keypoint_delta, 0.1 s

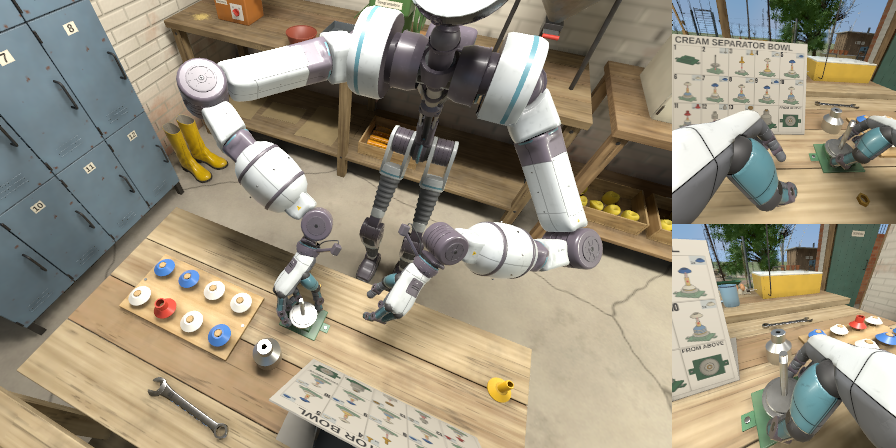R -73 862 351, 24 86 -46, -88 0 -47, 47, tips 21 12 153, 21 103 155, 9 56 79. L 109 817 359, -56 82 12, 21 0 98, 23, tips 21 -28 153, 22 -88 155, 9 -55 93. Base. Camera 899, 2 79 61, 100 -2 0

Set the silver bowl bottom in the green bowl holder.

R500500500504499502496499498t500500500i500501500m500500500 L535495489496501491501501490t500499500i500500500m499500500 B500500500
